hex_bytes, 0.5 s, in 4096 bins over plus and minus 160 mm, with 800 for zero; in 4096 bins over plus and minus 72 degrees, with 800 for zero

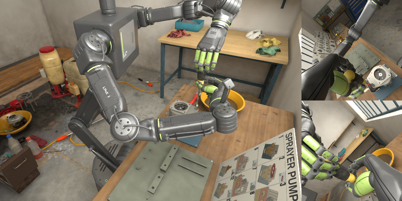R 189 390 637, -55 8 83, 83 6 55, 19, tips 15 30 123, 25 63 126, 11 65 127, -10 43 56, -22 42 51. L 184 328 644, -1 100 0, 61 0 79, 22, tips 19 -29 124, 22 -67 126, 4 -65 125, -13 -60 122, -28 -63 109. Base. Camera 1476, -1 60 80, 100 2 0

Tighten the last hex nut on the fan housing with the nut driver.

7F77FC80C6E680C81AF598008008008007F07F47F97F17EE8008008008008008007FC807803807803912F0E7FB7797AC7F684C7D38068137FA800800800800800800800800800
